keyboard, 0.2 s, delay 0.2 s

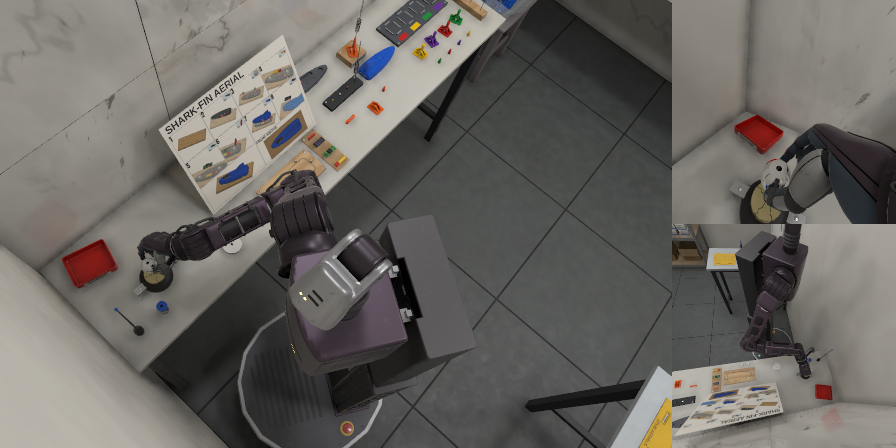R -296 1280 411, -30 90 -33, -74 0 67, 21, tips 12 16 104, 12 61 105, 5 37 54, -9 34 48, -18 34 44. Base. Camera 1389, 11 92 38, 99 -12 0

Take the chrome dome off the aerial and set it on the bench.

> a9 f5 w24 q1 x15
